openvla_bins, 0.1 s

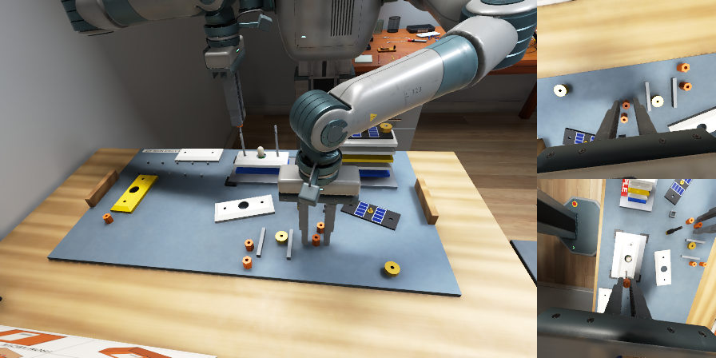R -73 -146 662, 9 76 64, -14 65 -75, 15. L 95 116 555, 8 76 64, -99 -3 16, 31. Base. Camera 1344, -9 -76 -64

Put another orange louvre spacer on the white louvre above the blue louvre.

129 133 132 128 128 128 18 128 128 128 128 128 128 62 128 128 128
